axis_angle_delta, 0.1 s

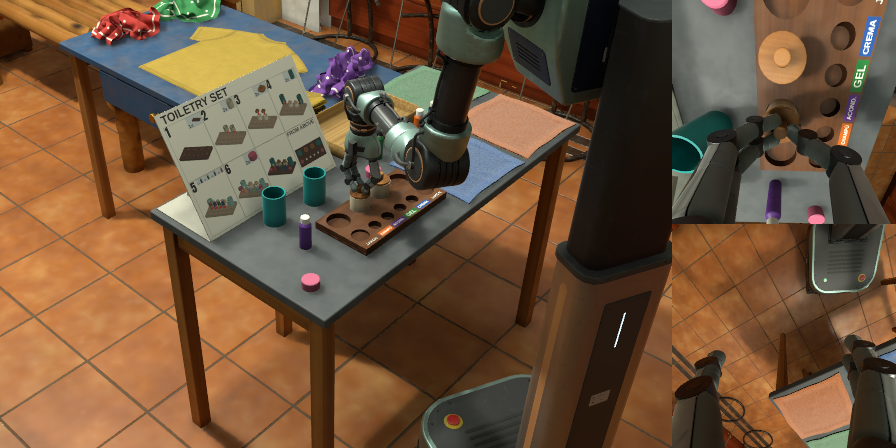R 293 -399 204, 0 0 -100, 0 100 0, 126, tips 0 -75 146, 12 74 147, -12 74 147. L 417 269 81, 0 0 -100, -90 -43 0, 5, tips 0 11 145, 12 -11 146, -12 -11 146. Base. Camera -974 910 1117, 74 -31 -60, -38 -93 1

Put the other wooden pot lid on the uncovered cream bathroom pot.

right position: 0.0 0.0 0.0; rotation: -0.77 -0.62 0.14 0.1
left position: 0.0 0.1 -0.1; gripper: 0.0; thumb: 0.0 -0.2 0.0; index: 0.0 0.1 0.0; middle: 0.0 0.1 0.0
base: 0.0 0.0 0.0
